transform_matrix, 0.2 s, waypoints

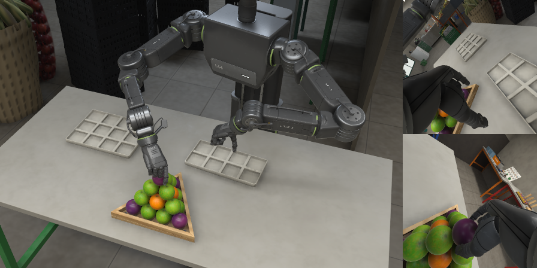R 607 24 172, 0 0 -100, 44 90 0, 34, tips 12 7 105, 13 70 106, 5 38 52, -8 36 47, -18 35 43. L 381 121 189, 0 0 -100, -16 99 0, 47, tips 12 2 105, 12 -80 106, 5 -36 62, -8 -34 55, -18 -33 50. Base. Camera 1379 689 1191, -64 -42 -64, -56 83 1
right matrix: -0.899 0.437 0.002 0.607 0.437 0.899 -0.003 0.024 -0.003 -0.002 -1.000 0.172; gripper: 0.034; thumb: 0.012 0.007 0.105; index: 0.013 0.070 0.106; middle: 0.005 0.038 0.052; ring: -0.008 0.036 0.047; little: -0.018 0.035 0.043
left matrix: -0.987 -0.161 -0.001 0.381 -0.161 0.987 -0.001 0.121 0.001 0.000 -1.000 0.189; gripper: 0.047; thumb: 0.012 0.002 0.105; index: 0.012 -0.080 0.106; middle: 0.005 -0.036 0.062; ring: -0.008 -0.034 0.055; little: -0.018 -0.033 0.050
base: 0.000 0.000 0.000

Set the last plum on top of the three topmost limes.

right matrix: -0.899 0.437 0.002 0.606 0.437 0.899 -0.003 0.024 -0.004 -0.002 -1.000 0.177; gripper: 0.043; thumb: 0.012 -0.001 0.105; index: 0.013 0.078 0.106; middle: 0.005 0.037 0.056; ring: -0.008 0.036 0.048; little: -0.018 0.035 0.045
left matrix: -0.987 -0.161 -0.001 0.380 -0.161 0.987 -0.001 0.121 0.001 -0.001 -1.000 0.189; thumb: 0.013 0.001 0.105; ring: -0.008 -0.033 0.054; little: -0.017 -0.033 0.050
